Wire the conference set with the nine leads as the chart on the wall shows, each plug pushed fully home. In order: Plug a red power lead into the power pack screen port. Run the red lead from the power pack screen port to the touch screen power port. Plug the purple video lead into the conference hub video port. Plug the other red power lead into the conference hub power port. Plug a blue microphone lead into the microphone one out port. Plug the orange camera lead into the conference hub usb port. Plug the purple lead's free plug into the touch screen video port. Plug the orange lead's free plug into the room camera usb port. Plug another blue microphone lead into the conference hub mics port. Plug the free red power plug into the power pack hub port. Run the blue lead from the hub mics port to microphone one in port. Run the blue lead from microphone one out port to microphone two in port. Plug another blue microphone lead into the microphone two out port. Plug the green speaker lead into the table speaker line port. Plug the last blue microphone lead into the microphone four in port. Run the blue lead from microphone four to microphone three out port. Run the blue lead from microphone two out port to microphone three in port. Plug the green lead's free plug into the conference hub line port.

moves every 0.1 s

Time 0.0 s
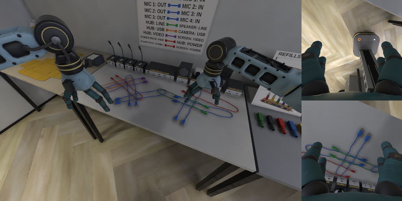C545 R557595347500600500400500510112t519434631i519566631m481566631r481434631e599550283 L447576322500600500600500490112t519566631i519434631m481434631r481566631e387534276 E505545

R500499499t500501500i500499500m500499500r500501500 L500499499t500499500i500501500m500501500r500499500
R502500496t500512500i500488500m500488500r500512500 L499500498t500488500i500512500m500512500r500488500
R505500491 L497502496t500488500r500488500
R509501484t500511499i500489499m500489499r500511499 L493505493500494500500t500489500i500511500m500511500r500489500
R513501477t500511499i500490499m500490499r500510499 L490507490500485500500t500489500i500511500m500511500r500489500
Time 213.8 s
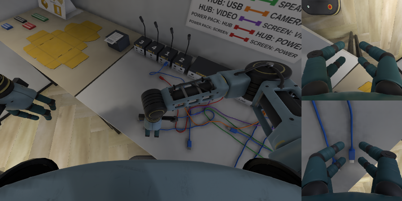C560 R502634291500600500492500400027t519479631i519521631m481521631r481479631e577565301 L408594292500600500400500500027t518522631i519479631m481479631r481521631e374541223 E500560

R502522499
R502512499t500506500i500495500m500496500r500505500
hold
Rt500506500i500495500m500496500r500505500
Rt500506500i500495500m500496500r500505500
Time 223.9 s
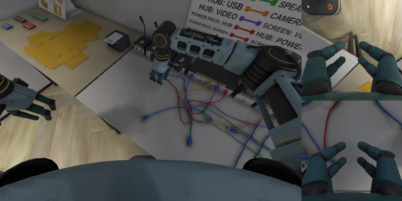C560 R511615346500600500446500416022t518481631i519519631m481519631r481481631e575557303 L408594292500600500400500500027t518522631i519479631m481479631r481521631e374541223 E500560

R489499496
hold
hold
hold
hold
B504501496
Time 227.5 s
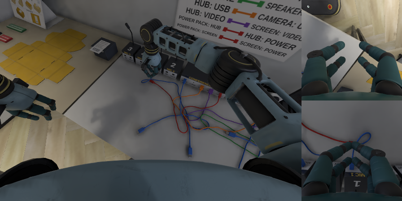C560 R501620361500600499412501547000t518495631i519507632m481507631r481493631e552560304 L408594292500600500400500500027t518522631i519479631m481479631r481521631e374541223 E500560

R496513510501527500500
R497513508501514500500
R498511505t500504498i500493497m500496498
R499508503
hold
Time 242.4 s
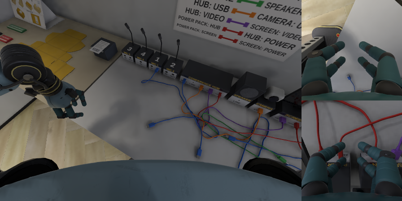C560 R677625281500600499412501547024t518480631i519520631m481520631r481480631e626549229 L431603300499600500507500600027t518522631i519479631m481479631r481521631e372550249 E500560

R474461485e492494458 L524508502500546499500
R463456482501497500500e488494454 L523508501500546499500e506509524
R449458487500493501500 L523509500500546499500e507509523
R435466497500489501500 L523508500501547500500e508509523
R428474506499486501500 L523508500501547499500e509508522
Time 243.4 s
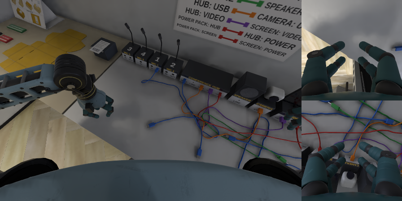C560 R625601284502600501402502518026t518479631i519521631m481521631r481479631e620544207 L452610300499600500600501508027t518522631i519479631m481479631r481521631e381559270 E500560

R423485517499485502500 L524508500500548499500
R427486516500486502500 L522508501500537499500
R434488515500488502500 L520508501
R446490511500491502500 L516506500
R458492508 L512504499
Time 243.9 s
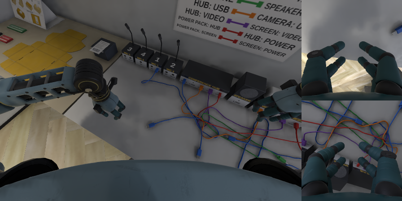C560 R597596291501600501400501501026t518479631i519521631m481521631r481479631e624546218 L461614301500600500595500469027t518522631i519479631m481479631r481521631e387563278 E500560

R473495504 L507502499
hold
R495499500
hold
hold
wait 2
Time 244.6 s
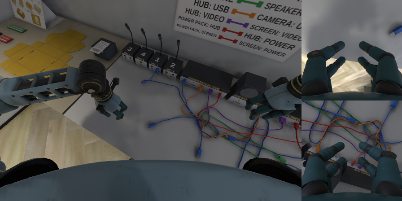C560 R592595292500600501400500500026t518479631i519521631m481521631r481479631e625546223 L462615301500600500595500469027t518522631i519479631m481479631r481521631e388564280 E500560

R498500500 L499500499
L498500499
L498500499500501500500
R499499499
hold
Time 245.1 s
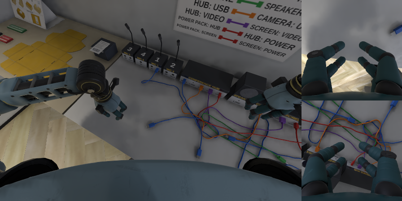C560 R592595292500600501400500500026t518479631i519521631m481521631r481479631e626546223 L462615301500600500595500468027t518522631i519479631m481479631r481521631e388564280 E500560

hold
hold
B500501497
B498503489
B497505478
B496508467
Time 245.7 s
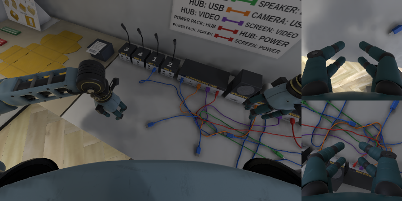C560 R592595292500600501400500500026t518479631i519521631m481521631r481479631e626546225 L462615301500600500595500468027t518522631i519479631m481479631r481521631e388564278 E500560

B495510457
B493513447
B492515439
B491516433
B491517427
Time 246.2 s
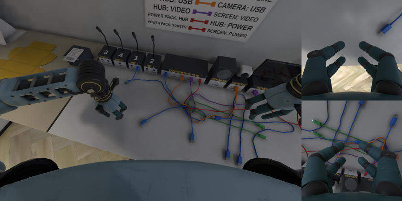C560 R592595292500600501400500500026t518479631i519521631m481521631r481479631e626546227 L462615301500600500595500468027t518522631i519479631m481479631r481521631e387564277 E500560

B491519423
B490520419
L499500500 B490520418
B490520418
B490520419
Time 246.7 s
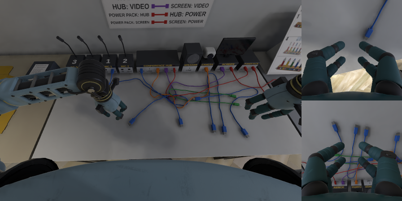C560 R592595292500600501400500500026t518479631i519521631m481521631r481479631e626546228 L462615301500600500595500468027t518522631i519479631m481479631r481521631e387564277 E500560

B490519422
B491518427
B492517432
B493515439
B493513447
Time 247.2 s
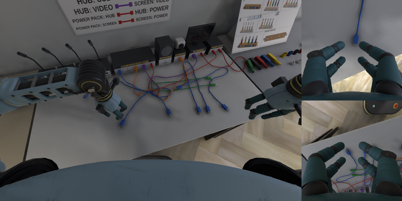C560 R592595293500600501400500500026t518479631i519521631m481521631r481479631e626546226 L462615301500600500595500468027t518522631i519479631m481479631r481521631e388564278 E500560

B494510456
B495508466
B497506477
B498503487
hold
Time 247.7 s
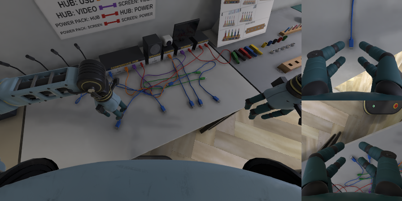C560 R592595292500600501400500500026t518479631i519521631m481521631r481479631e626546224 L462615301500600500595500468027t518522631i519479631m481479631r481521631e389564280 E500560

hold
hold
hold
hold
L499508499
L499517499
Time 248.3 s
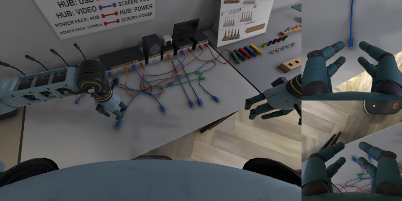C560 R592595292500600501400500500026t518479631i519521631m481521631r481479631e626546223 L462615301500600500595500468027t518522631i519479631m481479631r481521631e388564280 E500560

L499528499
L498534499
L498538499501500500500
L498539498
L499537498
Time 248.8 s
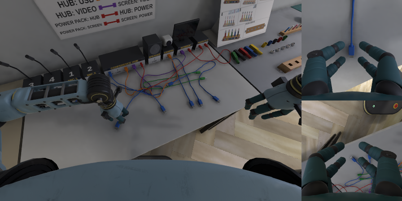C560 R592595292500600501400500500026t518479631i519521631m481521631r481479631e626546223 L461630301500600500595500468027t518522631i519479631m481479631r481521631e389570278 E500560

L499533498
L499522499
L499511499t500495500i500504500m500504500r500496500
hold
Lt500494500i500504500m500504500r500496500
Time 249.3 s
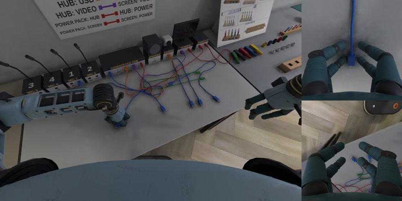C560 R592595292500600501400500500026t518479631i519521631m481521631r481479631e626546223 L461639301500600500595500468021t518518631i519481631m481481631r481519631e389573277 E500560

Lt500495500i500504500m500504500r500496500
Lt500495500i500504500m500504500r500496500
Lt500495500i500504500m500504500r500496500
Lt500495500i500504500m500504500r500496500
Lt500495500i500504500m500499500r500501500
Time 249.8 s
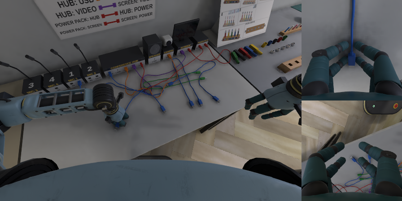C560 R592595292500600501400500500026t518479631i519521631m481521631r481479631e625546223 L461639301500600500595500468008t518511631i519487631m481485631r481515631e389573277 E500560

Lt500495500i500504500m500499500
Lt500494500i500504500
Lt500494500i500504500
Lt500494499i500505500
Lt500493499i500506499
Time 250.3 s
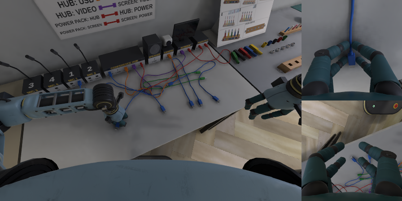C560 R592595292500600501400500500026t518479631i519521631m481521631r481479631e625546224 L461639301500600501595500468002t518506633i519489632m481484631r481516631e389573277 E500560

L499502500t500490495i500512494m500511496r500490496
Lt500477486i500531481m500530484r500471485
Lt500467476i500544464m500543469r500458470
Lt500465473i500547459m500544464r500456465
L499500499
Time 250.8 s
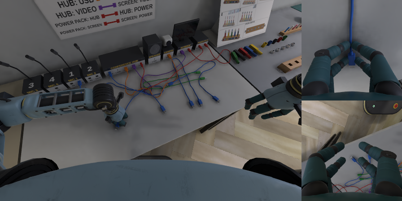C560 R592595293500600501400500500026t518479631i519521631m481521631r481479631e625546224 L461639301500600501595500468000t518506632i519490631m481488630r481513630e389573277 E500560

L499497499
L499492499
L499486499
L499480499
L500477499
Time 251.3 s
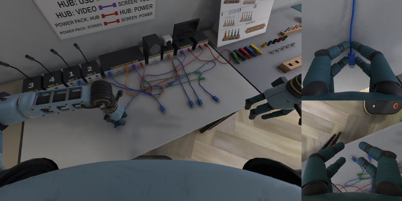C560 R592595292500600501400500500026t518479631i519521631m481521631r481479631e626546223 L461634301500600501595500468000t518506632i519490631m481488630r481512630e389571277 E500560

L500479500
L500484499
L499490500
hold
hold
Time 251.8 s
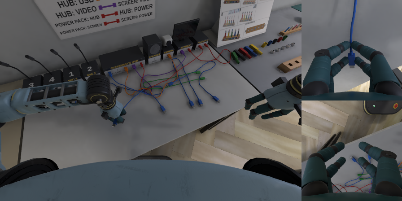C560 R592595292500600501400500500026t518479631i519521631m481521631r481479631e626546223 L461628301500600500595500468000t518506632i519490631m481488630r481512630e388569278 E500560

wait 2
L499495499500493500500
L498489500499485500500
L495482502500474500500
L490478504500465500500
L483479508500458500500
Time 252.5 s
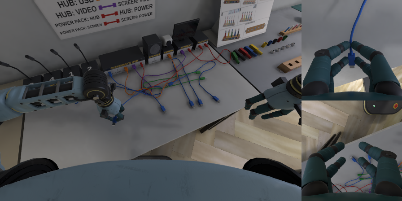C560 R592595292500600501400500500026t518479631i519521631m481521631r481479631e625546223 L460623302500600500600500494000t518506632i519490631m481487630r481512630e387568277 E500560

L476482512500453500500
L470488515500450500500
L467493517500449500500
L466497516500449500500
L465499515500449500500e488488482
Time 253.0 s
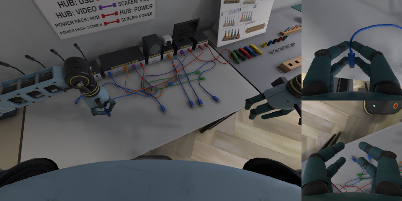C560 R592595292500600501400500500026t518479631i519521631m481521631r481479631e626546223 L448618308501600500578499562000t518506632i519490631m481487630r481512630e381564270 E500560

L465501513500449501500t501465473
L465501514500449501500
L465502513500449501500
L464502513501449501500
L464502512501449501500
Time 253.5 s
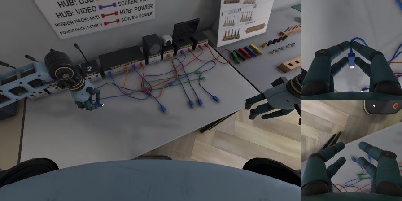C560 R592595292500600501400500500026t518479631i519521631m481521631r481479631e626546223 L433619315500600500513500599000t518506632i519490631m481487630r481512630e377560262 E500560

L464503512500449500500
L464503512500449500500
L464504513500449500500
L465505513500449501500
L466506515501449501500
